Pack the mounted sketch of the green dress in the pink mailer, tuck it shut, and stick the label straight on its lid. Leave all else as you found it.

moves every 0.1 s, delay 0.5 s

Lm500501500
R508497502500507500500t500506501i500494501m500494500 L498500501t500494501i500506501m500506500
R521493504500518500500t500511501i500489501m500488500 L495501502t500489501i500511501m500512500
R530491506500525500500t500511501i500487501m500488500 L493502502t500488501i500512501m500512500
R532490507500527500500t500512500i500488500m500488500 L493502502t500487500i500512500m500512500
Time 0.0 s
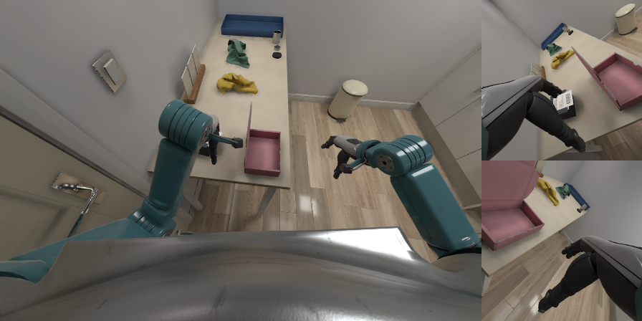C560 R578621318500600500495500600096t515488623i521606624m504606625e611594232 L481602321500600500505500400096t515512623i521394624m504394625e447605261

R533490507500528500500t500512500i500489500m500488500 L493501503t500488500i500511500m500512500
R533490507500528499500t500512500i500489500m500488500 L492501503t500488500i500511500m500512500
R532490507500527499500t500512500i500489500m500488500 L492501503t500488500i500511500m500512500
R532490507500527500500t500511500i500489500m500488500 L493502502t500489500i500511500m500511500
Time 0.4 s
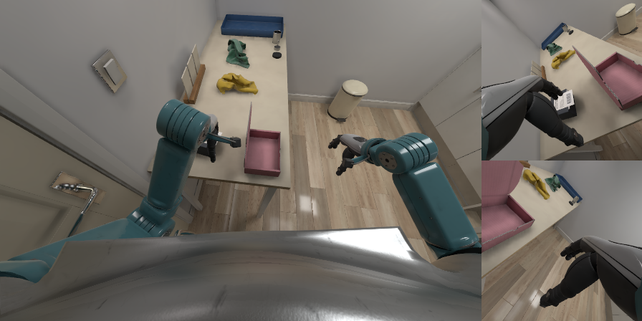C560 R586618320500600500517500599082t515498624i521595626m504596625e610595233 L479602321500600500505500400082t515502624i521405626m504405625e446605260

R532490507500527500500t500510500i500488500m500488500 L493502502t500496500i500503500m500501500
R532490507500527499500t500509500i500494500m500493500 L492501503t501483497i500511498m500506499e489499502
R532490507500527499500t500508500i500494500m500495500 L492501503t500499500i500502500m500503500e486498504
R532490507500527499500t500503500m500497500 L493501503t500494499i500507499m500504499e486498504
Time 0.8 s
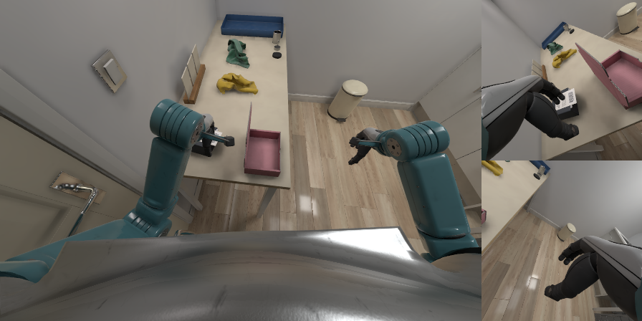C560 R600614323500600500554500584054t515512624i521580626m504581625e607597239 L476602323500600500505500400053t515487625i521419626m504419625e444606260

R532490506500527500500t500499500i500498500m500499500 L493502502t499505501i500497500m500500501e487498503
R533489507500528499500t500505499i500495499m500497499e490497531 L493501503i500498500e487498503
R533488508500528499500t500502500i500499500m500499500e466506541 L492501503e488498502
R531490507500527500500t500504499i500498499m500498499e461503545 L492501503e488497502
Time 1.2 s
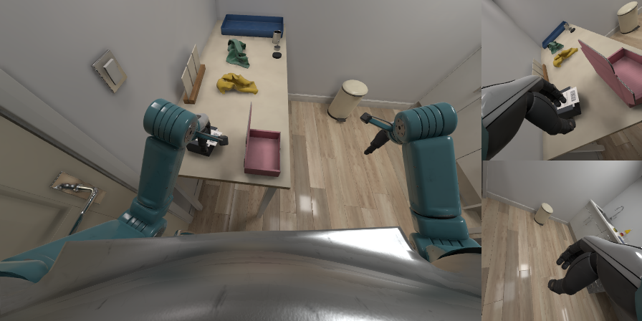C560 R613610326500600500583500556032t515523625i521570626m504570625e605597249 L473603324500600500505500400032t516475623i521429625m504426625e440605261

R522494504499519500500t500499500i500502500m500500501e475497531 L494501502t500501500m500500499e490498501
R511498502499509499500t500499500
R503500500m500501500
hold
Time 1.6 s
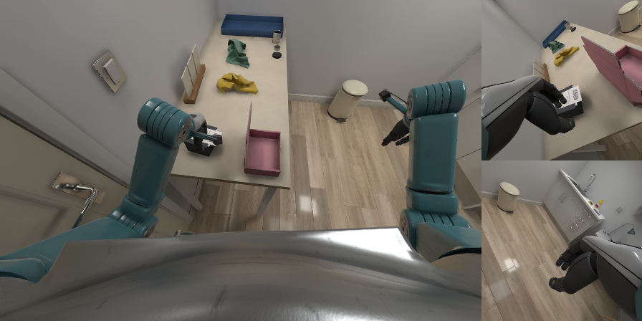C560 R629604330499600501599501513025t515527624i521566625m504567625e599596263 L469604325500600500505500400037t515479624i521427625m504426626e434604262

hold
B500499501
B499496505
B498491510
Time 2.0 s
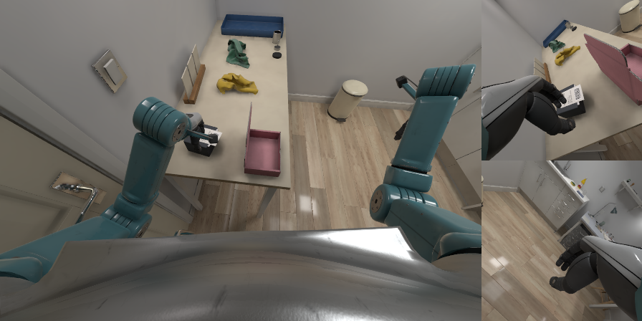C560 R633604330499600500600501499026t515526624i521567625m504567625e593595272 L468604325500600500505500400038t515480624i521427625m504427625e432604262

B498487515
B498483520
B497478525
B496474530
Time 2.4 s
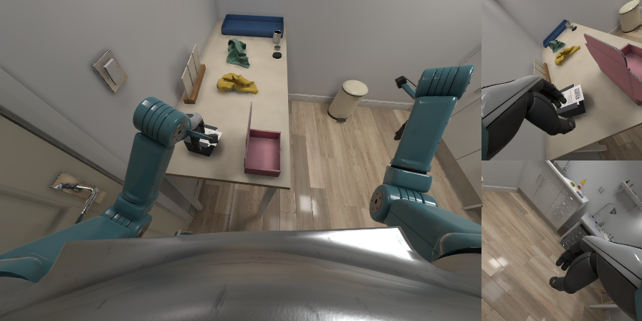C560 R634603330500600500600500500026t515526624i521567625m504568625e593595271 L468604325500600500505500400038t515480624i521427625m504426625e432604262

B495471534
B495467539
B495463543
B495459548
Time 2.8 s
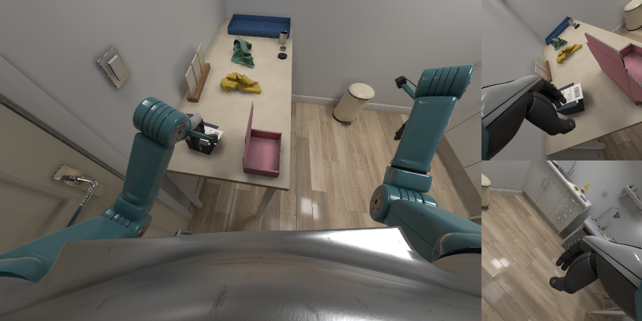C560 R634603330500600500600500500026t515526624i521567625m504568625e593595271 L469604325500600500505500400038t515480624i521427625m504426625e432604262

B494455552
B494452555
B494449559
B494446563
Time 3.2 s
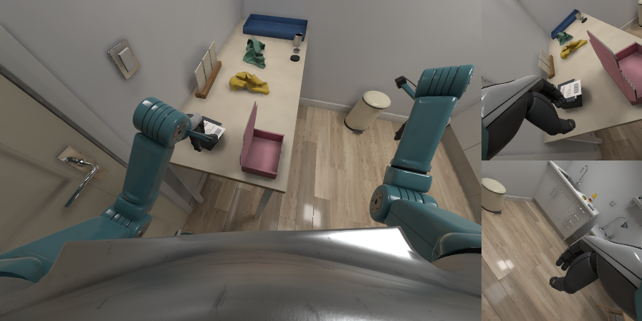C560 R634603330500600500600500500026t515526624i521567625m504568625e593595272 L468604325500600500505500400038t515480624i521427625m504426625e432604262

B493443566
B493440569
B493438572
B493436575
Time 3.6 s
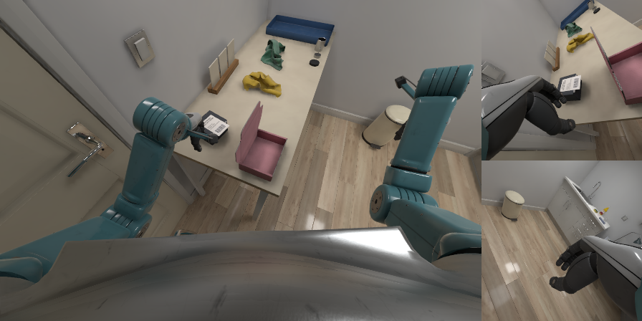C560 R634603330500600500600500500026t515526624i521567625m504568625e593595272 L468604325500600500505500400038t515480624i521427625m504426625e432604262

L500501501 B493434577
B493432579
B493430580
B493429582
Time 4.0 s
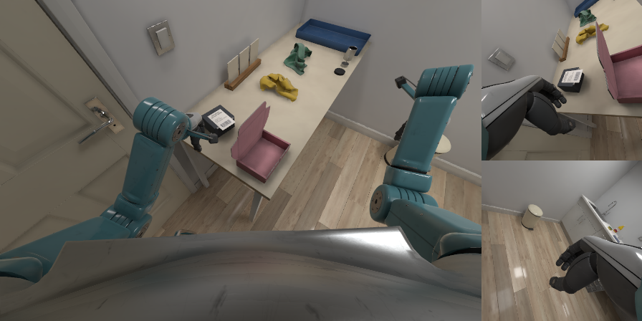C560 R633603330500600500600500500026t515526624i521567625m504568625e593595272 L468604325500600500505500400038t515480624i521427625m504426625e432604262

B493428584
B493427585
B493426585
B493426585
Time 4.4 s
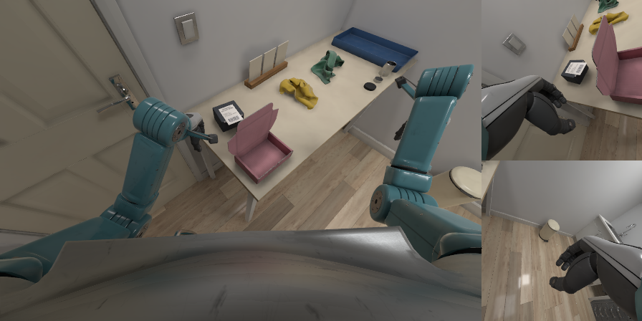C560 R633604330500600500600500500026t515526624i521567625m504568625e590595269 L468604325500600500505500400038t515480624i521427625m504426625e429604265

B493426585
B493427585
B493427585
B493428584
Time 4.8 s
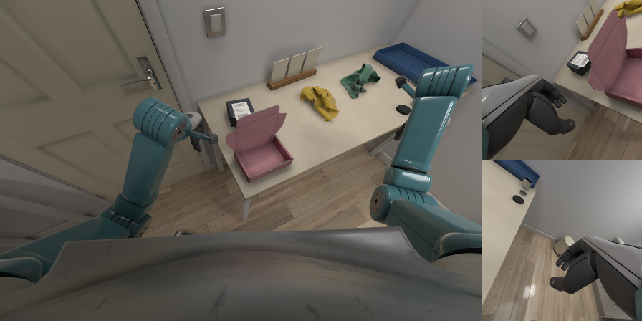C560 R633604330500600500600500500026t515526624i521567625m504568625e590595269 L468604325500600500505500400038t515480624i521427625m504426625e429604265

B493428583
B493430582
B493431580
B493433578
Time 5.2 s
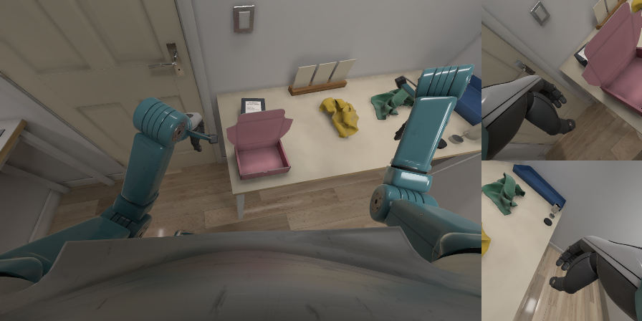C560 R633604330500600500600500500026t515526624i521567625m504568625e593595272 L468604325500600500505500400038t515480624i521427625m504426625e432604262

B493435575
B493437573
B493439570
B493442568
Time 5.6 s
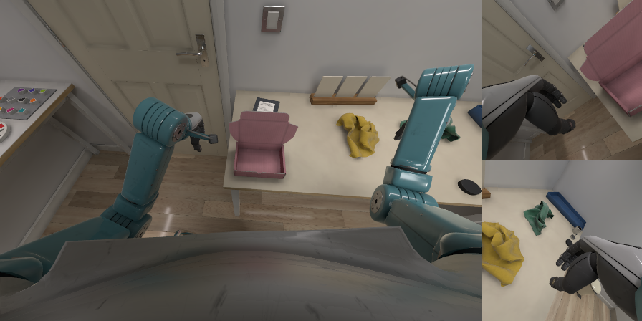C560 R633604330500600500600500500026t515526624i521567625m504568625e593595272 L468604325500600500505500400038t515480624i521427625m504426625e432604262

B493445564
B494448561
B494451557
B494454554
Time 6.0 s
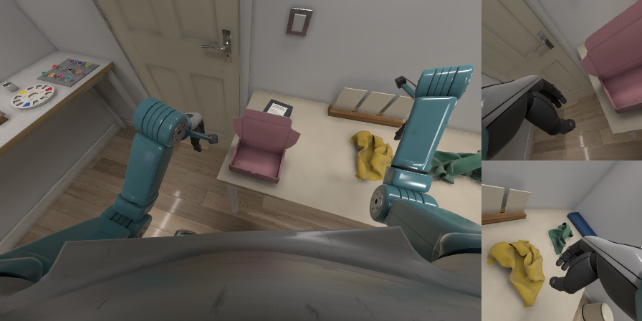C560 R633604330500600500600500500026t515526624i521567625m504568625e591595270 L468604325500600500505500400038t515480624i521427625m504426625e430604264

B494457549
B495461545
B495465541
B496469537
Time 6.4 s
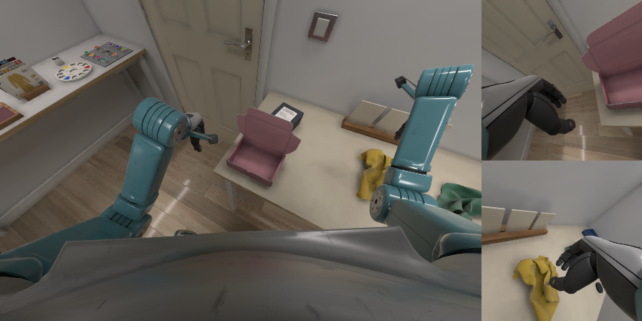C560 R633604330500600500600500500026t515526624i521567625m504568625e593595272 L468604325500600500505500400038t515480624i521427625m504426625e432604262

B496473532
B496477527
B497481522
B498485517
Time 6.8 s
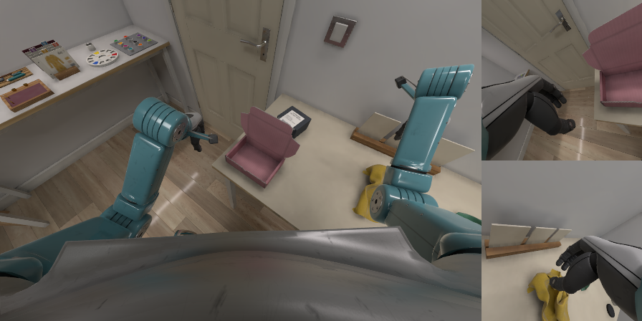C560 R633604330500600500600500500026t515526624i521567625m504568625e592595270 L468604325500600500505500400038t515480624i521427625m504426625e430604263

B498489512
B499494507
hold
hold
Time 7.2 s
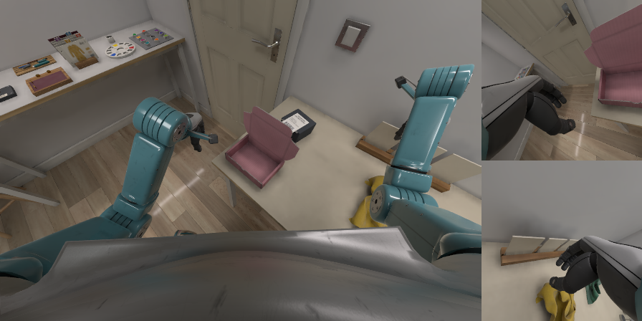C560 R633604330500600500600500500026t515526624i521567625m504568625e592595271 L468604325500600500505500400038t515480624i521427625m504426625e431604263

hold
hold
R503501499500501500500
R514503495501507501500e495499505
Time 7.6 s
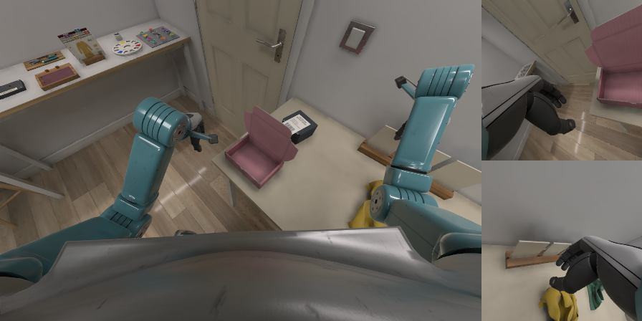C560 R633604330500600500600500500026t515526624i521567625m504568625e593595272 L468604325500600500505500400038t515480624i521427625m504426625e432604262

R527506491501514502500e491497511
R533508489501518503500e491494516
R534508489501518502500e493492517
R533508489501518502500e496489518
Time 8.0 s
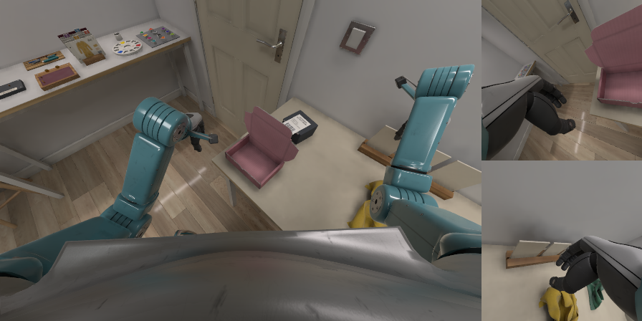C560 R635604330500600500600500498026t515526624i521567625m504568625e593595271 L468604325500600500505500400038t515480624i521427625m504426625e432604262

R533508488501518502500e503486515
R534508488501518502500
R534508489501518502500
R531507492501516501500
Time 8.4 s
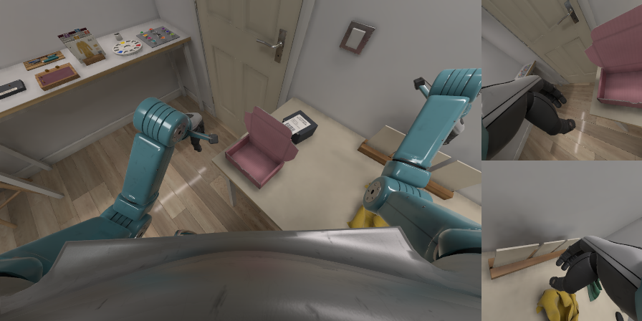C560 R646607326496600502597504477026t515526624i521567625m504568625e589593277 L468604325500600500505500400038t515480624i521427625m504426625e432604262

R528506495501513501500
R522505499501509501500
R517504503500506500500
R514504505500504500500
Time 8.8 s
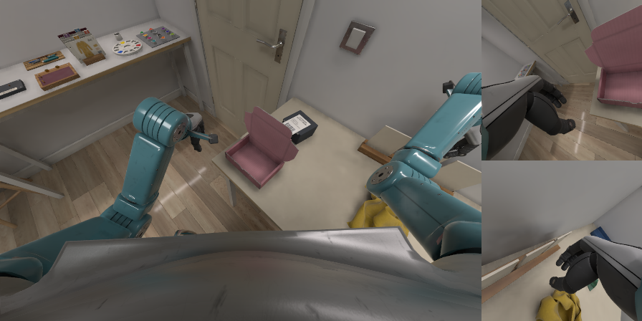C560 R662611321492600505586509450026t515526624i521567625m504568625e594586282 L468604325500600500505500400038t515480624i521427625m504426625e432604262

R512503505500503500500
R507502503
hold
hold
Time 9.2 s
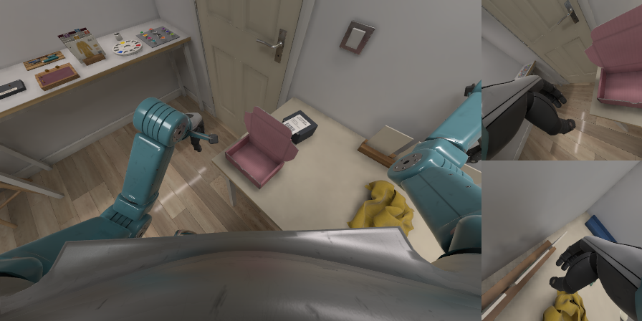C560 R670613321492599506579510440026t515526624i521567625m504568625e601578285 L468604325500600500505500400038t515480624i521427625m504426625e432604262

hold
R494499506501490498500
R487497512501480497500
R484496513500475496500
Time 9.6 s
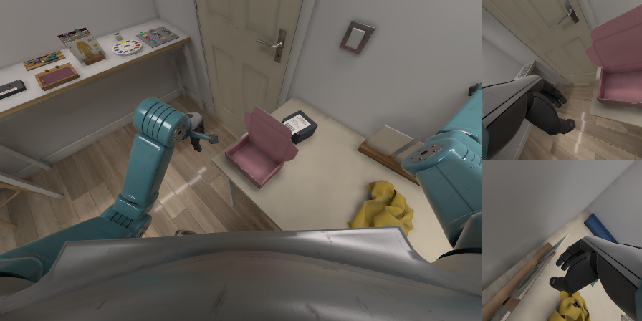C560 R673614322492599507578510438026t515526624i521567625m504568625e604573286 L468604325500600500505500400038t515480624i521427625m504426625e432604262

R484496513500474496500
R485498514500474497500
R485498515500475497500
R486498515500475496500
R486499515500475496500
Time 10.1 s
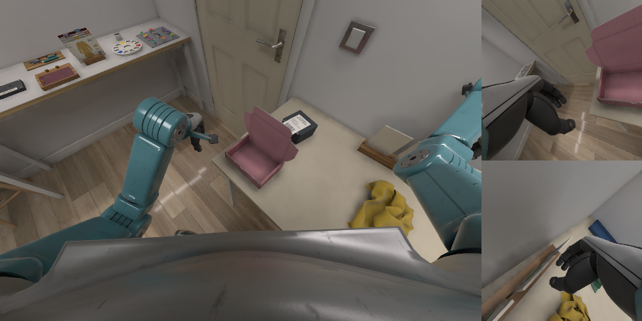C560 R669612326494600506590508458026t515526624i521567625m504568625e599581284 L468604325500600500505500400038t515480624i521427625m504426625e432604262

R487500515500475497500
R487501516501475497500
R488502517501475497500
R489503518500475497500
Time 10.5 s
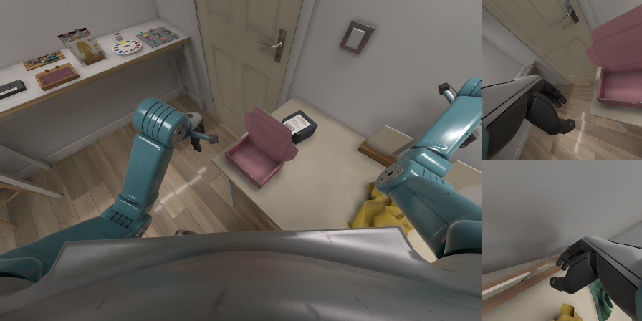C560 R664612331497600504599503489026t515526624i521567625m504568625e594588280 L468604325500600500505500400038t515480624i521427625m504426625e432604262

R490503518500475496500
R490503518501474496500
R489504517501474497500
R490503516500477497500
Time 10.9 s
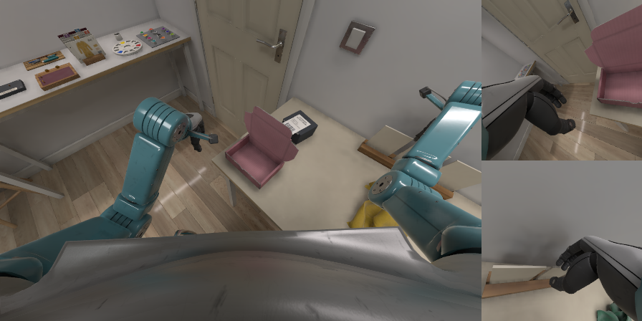C560 R658612338501600504596498526026t515526624i521567625m504568625e593592276 L468604325500600500505500400038t515480624i521427625m504426625e432604262

R494502510500486498500
hold
hold
hold
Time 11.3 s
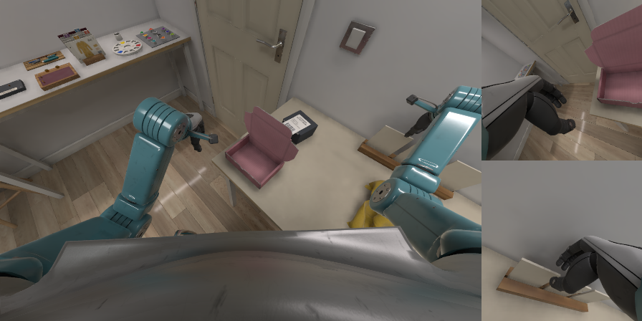C560 R653613347505600506576492564026t515526624i521567625m504568625e595594272 L468604325500600500505500400038t515480624i521427625m504426625e432604262

R501514501500499501500t500504500i500496500m500496500
R502527502
R502528502t500504500i500495500m500496500
R501519502t500504500i500495500m500496500
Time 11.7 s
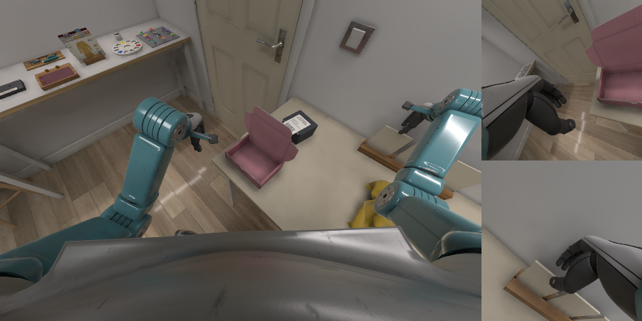C560 R651614349506600506567491573026t515526624i521567625m504568625e596593272 L468604325500600500505500400038t515480624i521427625m504426625e432604262

R501511501i500495500m500496500
R500506500t500503500i500495500m500496500
Rt500503500i500495500m500496500
Rt500504500i500495500m500496500
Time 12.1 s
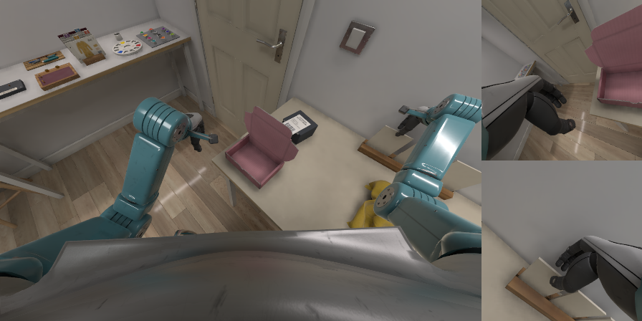C560 R652622350505600506567492574019t515530624i521563625m504564625e595594271 L468604325500600500505500400038t515480624i521427625m504426625e432604262

Ri500495500m500495500
Rt500504500i500495500m500495500
Rt500502500i500497500m500495500
Rt500501500m500501500
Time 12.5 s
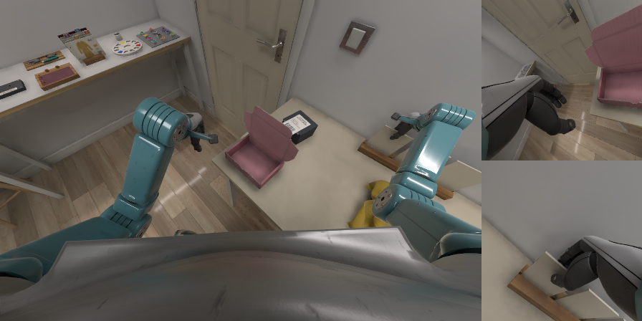C560 R652625350505600506567492574011t515533624i521558625m504560625e595595270 L468604325500600500505500400038t515480624i521427625m504426625e432604262

Rt501510496i499492496m500498498
Rt502520492i499486494m500495497
Rt503525489i498483492m500493496
Ri498483492
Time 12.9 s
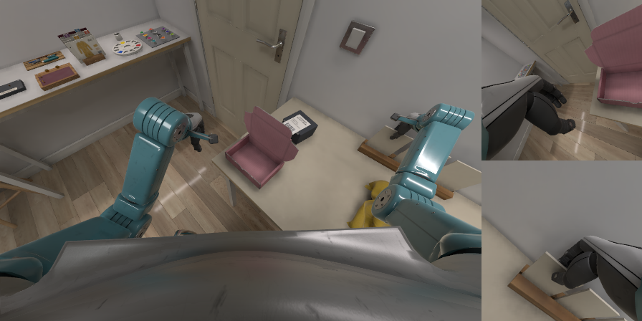C560 R652625350505600507567492574003t515536625i521553626m504554625e595595270 L468604325500600500505500400038t515480624i521427625m504426625e432604262

Rm501493497
R500500500i494483492
R500499500 L499500500500502500500
R500495500 L497500502502511501500e479496502
